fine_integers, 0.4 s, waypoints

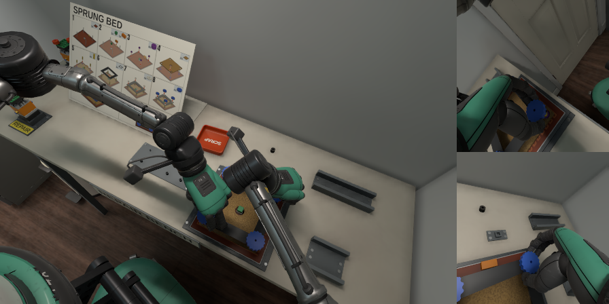R 536 -156 58, 1 0 -100, 87 -49 1, 36, tips 14 21 124, 24 72 125, 6 72 125, -10 41 58, -21 41 52. L 383 -65 59, 0 0 -100, 16 99 0, 36, tips 16 -21 124, 24 -71 125, 6 -72 125, -10 -41 57, -21 -41 52. Base. Camera 257 -211 603, 45 34 -83, 65 -76 4
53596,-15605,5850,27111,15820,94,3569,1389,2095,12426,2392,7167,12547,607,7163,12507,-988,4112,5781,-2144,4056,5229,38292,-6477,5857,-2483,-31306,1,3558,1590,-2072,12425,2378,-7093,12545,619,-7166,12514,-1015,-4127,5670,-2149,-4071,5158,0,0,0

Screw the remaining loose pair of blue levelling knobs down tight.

53596,-15593,5818,25982,17705,-69,4171,1421,1778,12437,2408,7552,12550,606,7512,12514,-1001,4086,5827,-2105,4045,5287,38237,-6489,5859,-279,-31395,-14,4186,1534,-1755,12435,2371,-7489,12556,618,-7537,12526,-905,-4022,5678,-2087,-4029,5178,0,1,0
